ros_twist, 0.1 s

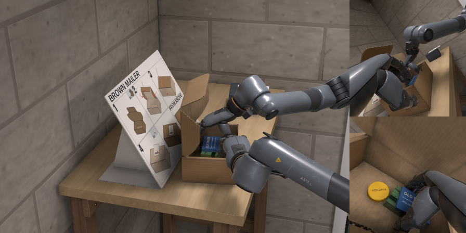R 640 -142 32, 6 4 -100, 99 -13 5, 73, tips 16 2 124, 28 91 125, 6 92 125, -17 91 121. L 567 40 94, 11 -63 -77, -22 74 -64, 42, tips 17 -18 123, 26 -76 124, 6 -76 125, -15 -76 121. Base. Camera 598 1235 773, 10 -90 -42, -99 -10 -2

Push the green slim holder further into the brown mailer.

right_twist: {linear: {x: 0.000, y: 0.001, z: -0.018}, angular: {x: 0.00, y: 0.00, z: 0.00}}
right_gripper: {position: 0.073}
right_thumb: {thumb_x: 0.000, thumb_y: 0.000, thumb_z: 0.000}
right_index: {index_x: 0.000, index_y: 0.000, index_z: 0.000}
right_middle: {middle_x: 0.000, middle_y: 0.000, middle_z: 0.000}
right_ring: {ring_x: 0.000, ring_y: 0.000, ring_z: 0.000}
left_twist: {linear: {x: 0.000, y: 0.000, z: 0.000}, angular: {x: 0.00, y: 0.00, z: 0.00}}
left_gripper: {position: 0.041}
left_thumb: {thumb_x: 0.000, thumb_y: 0.000, thumb_z: 0.000}
left_index: {index_x: 0.000, index_y: 0.000, index_z: 0.000}
left_middle: {middle_x: 0.000, middle_y: 0.000, middle_z: 0.000}
left_ring: {ring_x: 0.000, ring_y: 0.000, ring_z: 0.000}
cmd_vel: {linear: {x: 0.000, y: 0.000}, angular: {z: 0.00}}
